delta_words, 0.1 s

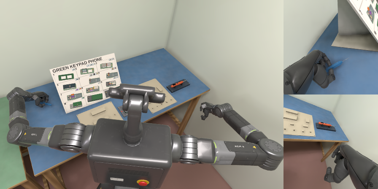R 472 941 707, -17 99 2, 9 0 100, 22, tips 17 21 106, 16 73 108, 6 44 74, -10 40 66, -21 39 60. L -568 1020 782, 19 98 -4, -23 0 -97, 2, tips 17 -35 106, 18 -58 108, 6 -45 63, -10 -43 56, -22 -42 51. Base. Camera 1015, 6 74 67, 100 -9 0

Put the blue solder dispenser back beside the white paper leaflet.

R right 0 tipaway 0t500499500i500500499m500500500r500500500l500500500 L right 1 down 1 away 1 close 1t500501500m500500501r500500501l501500501 B500500500
